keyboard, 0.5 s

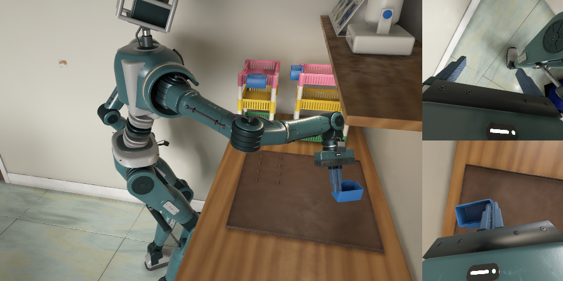R 379 644 815, 7 86 -50, -99 -2 -17, 2. L -314 1057 1544, 20 98 1, 18 -3 -98, 110. Base. Camera 1554, -1 50 87, 100 2 0

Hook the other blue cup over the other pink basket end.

R> a20 r51 w73 q21 x2
